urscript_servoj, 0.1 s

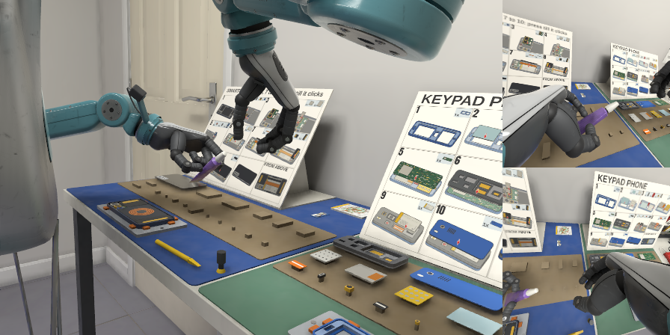R joints 69 42 -69 129 -125 95 -58, 414 -109 182, -11 48 -87, 76 -52 -39, 24, tips 15 27 124, 23 66 126, 6 66 125. L joints 12 30 -34 117 33 -42 61, 429 34 100, 1 -80 -60, -100 -1 0, 9, tips 18 -29 107, 18 -62 108, 6 -44 63. Torso joints 335. Base. Camera 33 -585 252, 62 77 -19, 78 -62 4
servoj([1.2036, 0.7411, -1.2124, 2.2447, -2.1879, 1.6559, -1.0174]) # right
rq_move(191) # right
set_thumb([0.015, 0.027, 0.124]) # right
set_index([0.023, 0.066, 0.126]) # right
set_middle([0.006, 0.066, 0.125]) # right
servoj([0.2127, 0.5157, -0.5953, 2.0499, 0.5767, -0.7389, 1.0645]) # left
rq_move(232) # left
set_thumb([0.018, -0.029, 0.107]) # left
set_index([0.018, -0.062, 0.108]) # left
set_middle([0.006, -0.044, 0.063]) # left
set_torso([0.335])
set_base([0.000, 0.000, 0.0000])

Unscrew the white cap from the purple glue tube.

servoj([1.2111, 0.6689, -1.1787, 2.2009, -2.1454, 1.7208, -0.8574]) # right
servoj([0.2133, 0.5159, -0.5954, 2.0497, 0.5778, -0.7391, 1.0645]) # left
rq_move(255) # left
set_thumb([0.018, -0.034, 0.105]) # left
set_index([0.019, -0.057, 0.105]) # left
